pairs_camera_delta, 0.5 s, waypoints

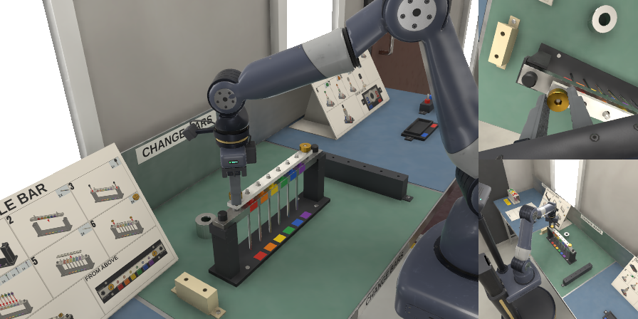R -7 71 982, 5 88 48, -4 -48 88, 27. Base. Camera 712, -6 -88 -47

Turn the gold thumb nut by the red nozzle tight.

position x=+0 y=+1 z=+0 rotation rx=-1.9 ry=-29.1 rz=-15.9 grip=+15 | base forward=+0 left=+0 turn_left=+0.0
